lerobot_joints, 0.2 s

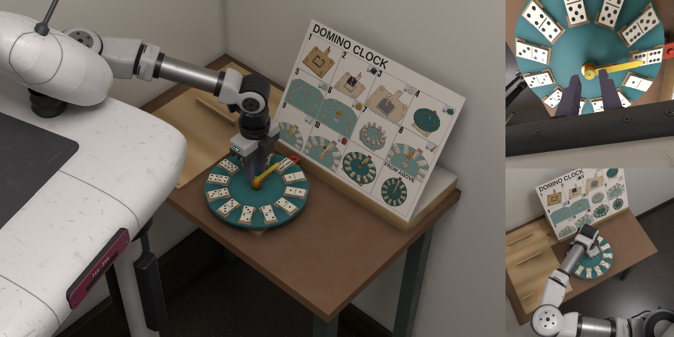R joints -48 106 99 121 80 74 35, 651 -85 82, 0 -1 -100, 97 -26 1, 26. Torso joints 627. Base. Camera -527 -735 1422, 62 35 -70, 47 -88 -2
{"j1.pos": -47.5, "j2.pos": 106.1, "j3.pos": 98.9, "j4.pos": 120.5, "j5.pos": 80.4, "j6.pos": 74.0, "j7.pos": 34.5, "grip.pos": 24, "t1.pos": 627.5, "forward.pos": 0.0, "left.pos": 0.0, "turn_left.pos": 0.0}

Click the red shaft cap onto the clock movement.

{"j1.pos": -53.6, "j2.pos": 103.1, "j3.pos": 96.7, "j4.pos": 115.5, "j5.pos": 77.1, "j6.pos": 72.7, "j7.pos": 42.2, "grip.pos": 24, "t1.pos": 627.4, "forward.pos": -0.2, "left.pos": -0.1, "turn_left.pos": 0.0}
